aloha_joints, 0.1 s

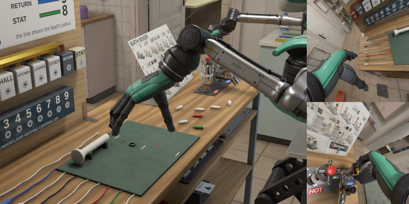R joints 100 78 -95 84 56 -61 42, 555 -574 162, 0 -20 -98, 87 -48 10, 17, tips 15 31 124, 24 62 125, 6 65 126, -9 41 57, -21 40 52. L joints 101 121 -69 130 82 -81 37, 312 494 273, 1 0 -100, -88 -47 -1, 96, tips 15 12 123, 21 -106 124, 4 -106 125, -13 -107 122, -28 -104 102. Torso joints 274. Base. Camera -101 1195 648, 45 -81 -36, -88 -48 0
[1.759, 2.120, -1.208, 2.266, 1.433, -1.413, 0.637, 1.00, 0.015, 0.012, 0.123, 0.021, -0.106, 0.124, 0.004, -0.106, 0.125, -0.013, -0.107, 0.122, -0.028, -0.104, 0.102, 1.746, 1.361, -1.664, 1.463, 0.976, -1.065, 0.726, 0.18, 0.015, 0.031, 0.124, 0.024, 0.062, 0.125, 0.006, 0.065, 0.126, -0.009, 0.041, 0.057, -0.021, 0.040, 0.052, 0.274, 0.000, 0.000, 0.000]

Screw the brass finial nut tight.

[1.760, 2.123, -1.208, 2.267, 1.434, -1.413, 0.636, 1.00, 0.015, 0.012, 0.123, 0.021, -0.106, 0.124, 0.004, -0.106, 0.125, -0.013, -0.107, 0.122, -0.028, -0.104, 0.102, 1.746, 1.353, -1.661, 1.461, 0.961, -1.092, 0.760, 0.03, 0.018, 0.046, 0.119, 0.022, 0.056, 0.123, 0.006, 0.056, 0.122, -0.010, 0.042, 0.056, -0.021, 0.041, 0.052, 0.274, 0.000, 0.000, 0.000]
